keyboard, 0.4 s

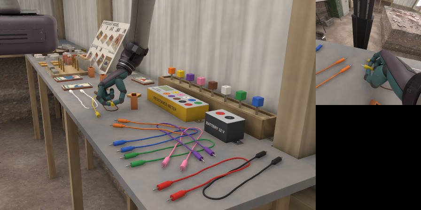R -147 324 968, 14 90 -41, -95 1 -31, 0, tips 18 38 105, 18 59 107, 6 43 66, -10 40 59, -21 40 53. Base. Camera 352, 0 31 95, 100 -1 0

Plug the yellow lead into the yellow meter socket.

> middle 0 1 -2 ring 0 1 -1 little 0 1 -2
